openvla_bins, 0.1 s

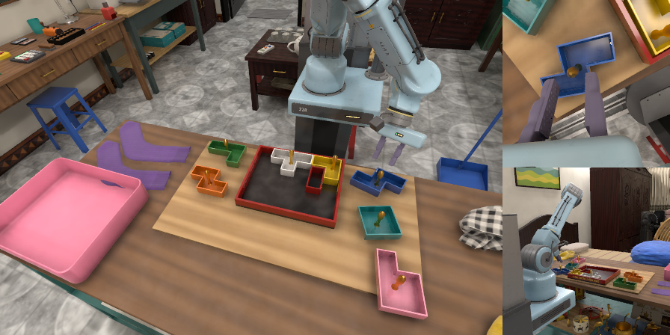R 337 -33 706, -25 88 40, -74 -44 51, 31. Base. Camera 625, -8 -69 -72

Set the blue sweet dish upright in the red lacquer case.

129 129 128 128 127 126 109 128 128 128
